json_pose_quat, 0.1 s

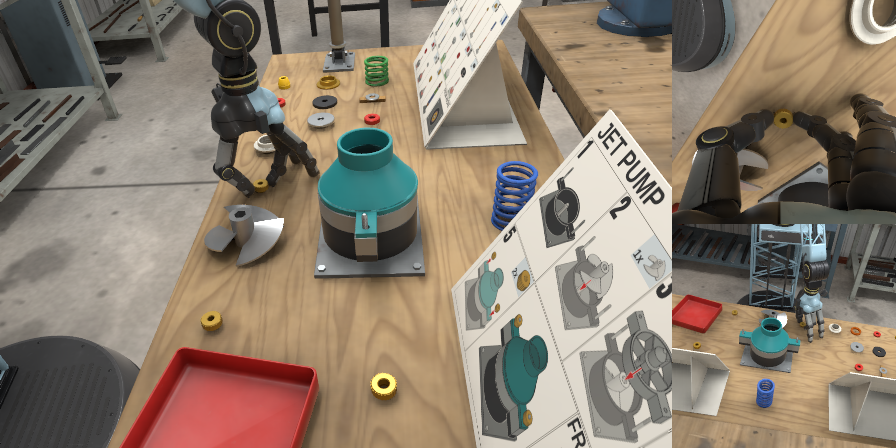R 670 92 24, -1 -1 -100, 87 50 -1, 24, tips 0 -26 175, 30 95 176, 0 22 178, -30 94 177. Base. Camera 775 -712 536, 2 78 -62, 99 -10 -9
{"arm": {"position": [0.670, 0.092, 0.024], "rotation": [0.001, -0.502, -0.865, 0.004], "gripper": 0.024, "thumb": [0.000, -0.026, 0.175], "index": [0.030, 0.095, 0.176], "middle": [0.000, 0.022, 0.178], "ring": [-0.030, 0.094, 0.177]}, "base": [0.000, 0.000, 0.000]}

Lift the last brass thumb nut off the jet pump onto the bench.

{"arm": {"position": [0.670, 0.092, 0.025], "gripper": 0.025, "thumb": [0.000, -0.027, 0.175]}}
